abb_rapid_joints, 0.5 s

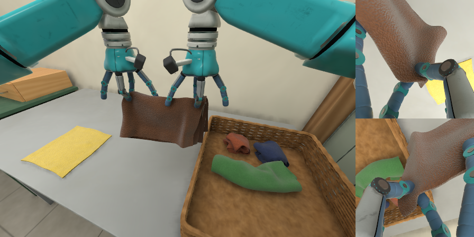R joints 62 11 -45 79 55 -110 61, 465 -30 299, 0 -1 -100, 100 4 0, 4, tips 0 -10 120, 76 0 122, 0 8 119, -75 0 122. L joints 53 23 -32 86 50 -115 50, 496 161 298, 0 1 -100, -100 -4 0, 3, tips 0 9 120, 76 0 122, 0 -8 119, -76 0 122. Torso joints 621. Base. Head 3 34. Camera 163 5 454, 82 4 -57, 5 -100 0
T_ROB_R: MoveAbsJ [62.1,11.2,-44.9,79.5,54.6,-109.7,61.3], vmax, fine, tool0;
T_ROB_R: g_MoveTo 4.3;
T_ROB_R: Set_thumb [0.0,-9.6,120.1];
T_ROB_R: Set_index [75.8,0.0,122.0];
T_ROB_R: Set_middle [0.0,8.2,118.8];
T_ROB_R: Set_ring [-75.4,0.0,122.0];
T_ROB_L: MoveAbsJ [52.6,22.6,-32.3,86.0,49.8,-115.0,50.3], vmax, fine, tool0;
T_ROB_L: g_MoveTo 3.2;
T_ROB_L: Set_thumb [0.0,9.1,120.0];
T_ROB_L: Set_index [75.7,0.0,121.8];
T_ROB_L: Set_middle [0.0,-7.5,119.1];
T_ROB_L: Set_ring [-75.6,0.0,122.0];
Set_torso [621.2];
Set_base [0.0,0.0,0.0];
Set_head [2.9,34.4];

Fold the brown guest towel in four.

T_ROB_R: MoveAbsJ [61.9,11.4,-44.8,79.9,54.6,-109.9,61.8], vmax, fine, tool0;
T_ROB_R: g_MoveTo 0.0;
T_ROB_R: Set_thumb [0.0,8.1,107.6];
T_ROB_R: Set_index [75.7,0.0,122.0];
T_ROB_R: Set_middle [0.0,-15.6,100.4];
T_ROB_R: Set_ring [-75.3,0.0,121.7];
T_ROB_L: MoveAbsJ [52.8,22.5,-32.4,85.8,49.8,-114.9,49.9], vmax, fine, tool0;
T_ROB_L: g_MoveTo 0.0;
T_ROB_L: Set_thumb [0.0,-7.9,108.0];
T_ROB_L: Set_index [75.7,0.0,121.6];
T_ROB_L: Set_middle [0.0,17.0,99.9];
T_ROB_L: Set_ring [-76.1,0.0,121.8];
Set_base [3.1,12.8,-15.9];
